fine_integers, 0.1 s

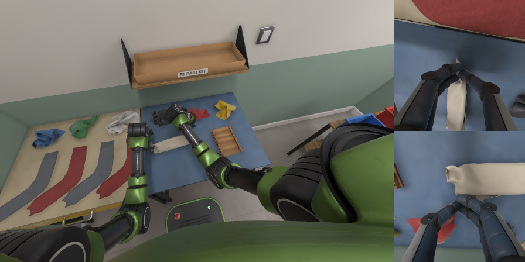R 572 -79 852, 8 0 -100, -16 99 -1, 0, tips 0 -3 145, 12 2 146, -12 3 148. L 522 163 834, -15 -1 -99, 99 7 -15, 0, tips 0 7 146, 12 -4 147, -12 -7 148. Base. Camera 101 -16 1604, 51 -12 -85, -23 -97 0
57176,-7925,85176,-2419,30479,-81,0,0,-251,14512,1152,222,14599,-1151,302,14777,52172,16288,83431,-20635,-22241,1625,0,0,684,14630,1151,-387,14708,-1152,-670,14780,0,0,0

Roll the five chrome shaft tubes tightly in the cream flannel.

56041,-8323,86705,-4944,30151,-271,0,0,1330,13657,1152,-925,14035,-1152,-1221,14007,51558,16383,83858,-20632,-22238,1633,0,0,-1244,13579,1152,971,14080,-1151,935,14006,9,-3,-1
